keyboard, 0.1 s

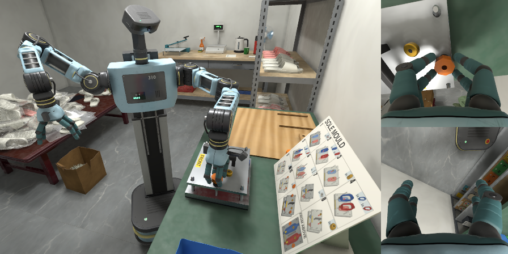R -532 406 694, 0 100 0, 97 0 24, 112, tips 19 -66 131, 19 66 131, -19 66 131, -19 -66 131. L 76 492 535, 0 100 0, -42 0 -91, 31, tips 19 24 131, 19 -23 131, -19 -24 131, -19 24 131. Base. Camera 603, -1 48 88, 100 3 0

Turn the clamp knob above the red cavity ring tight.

L> q11
